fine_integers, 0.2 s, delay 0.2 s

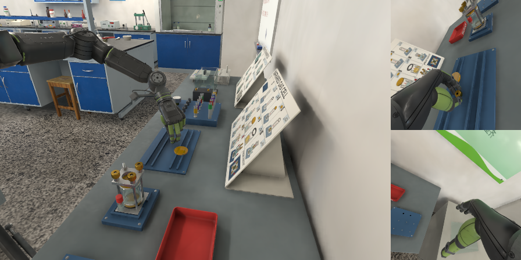R 501 -148 424, 0 0 -100, 100 0 0, 96, tips 15 -12 123, 21 106 124, 4 106 125, -13 107 122, -28 104 102. L 395 566 33, 13 3 -99, -81 57 -8, 10, tips 15 -36 124, 24 -61 125, 6 -60 125, -10 -43 56, -22 -42 51. Base. Camera 787 -55 467, -38 79 -48, 90 44 1
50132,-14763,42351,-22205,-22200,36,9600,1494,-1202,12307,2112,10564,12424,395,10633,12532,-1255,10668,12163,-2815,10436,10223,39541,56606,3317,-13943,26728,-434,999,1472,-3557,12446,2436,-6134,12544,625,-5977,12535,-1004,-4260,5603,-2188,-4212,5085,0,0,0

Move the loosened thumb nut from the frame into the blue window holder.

50171,-14751,42337,-22201,-22196,49,9600,1492,-1200,12307,2112,10562,12425,393,10631,12533,-1256,10666,12164,-2815,10434,10224,39620,56628,2332,-13948,26707,-427,1988,1456,-2926,12475,2421,-6725,12544,619,-6545,12546,-1017,-4286,5598,-2149,-4213,5073,0,-7,-2
